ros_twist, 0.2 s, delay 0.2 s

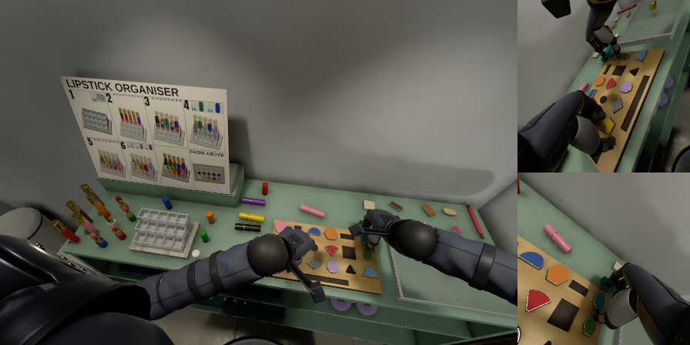R 520 -116 29, -1 0 -100, 97 25 -1, 20, tips 15 21 124, 15 70 125, 6 44 65, -10 42 58, -21 41 53. L 375 39 29, -1 0 -100, -95 33 1, 24, tips 15 -20 124, 15 -73 125, 6 -44 74, -10 -40 66, -22 -39 59. Base. Camera 121 32 642, 60 27 -75, 41 -91 0

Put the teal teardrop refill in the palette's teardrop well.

right_twist: {linear: {x: 0.002, y: 0.001, z: 0.000}, angular: {x: 0.00, y: 0.00, z: 0.00}}
right_gripper: {position: 0.022}
right_thumb: {thumb_x: 0.000, thumb_y: -0.028, thumb_z: 0.003}
right_index: {index_x: -0.001, index_y: 0.026, index_z: 0.003}
right_middle: {middle_x: 0.000, middle_y: 0.000, middle_z: 0.000}
right_ring: {ring_x: 0.000, ring_y: 0.000, ring_z: 0.000}
right_little: {little_x: 0.000, little_y: 0.000, little_z: 0.000}
left_twist: {linear: {x: 0.000, y: 0.000, z: 0.000}, angular: {x: 0.00, y: 0.00, z: 0.00}}
left_gripper: {position: 0.024}
left_thumb: {thumb_x: 0.006, thumb_y: -0.001, thumb_z: 0.000}
left_index: {index_x: 0.000, index_y: 0.000, index_z: 0.000}
left_middle: {middle_x: 0.000, middle_y: 0.000, middle_z: 0.000}
left_ring: {ring_x: 0.000, ring_y: 0.000, ring_z: 0.000}
left_little: {little_x: 0.000, little_y: 0.000, little_z: 0.000}
cmd_vel: {linear: {x: 0.000, y: 0.000}, angular: {z: 0.00}}
